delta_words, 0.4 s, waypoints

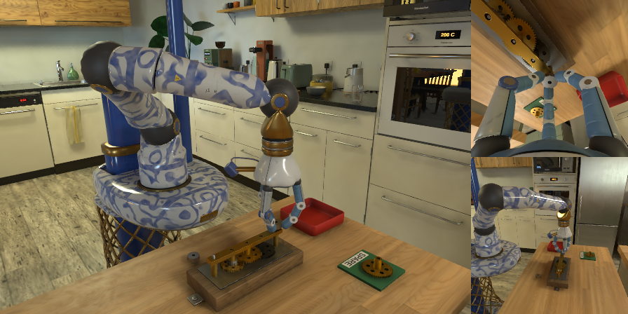R 76 350 633, 0 100 0, 55 0 84, 20, tips 0 -18 146, 16 9 146, -16 7 146. Base. Camera 1288, -1 31 95, 100 2 0

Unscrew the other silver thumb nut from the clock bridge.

R away 1 ccw 54 close 15t500507497i491495495m510497495 B500500500
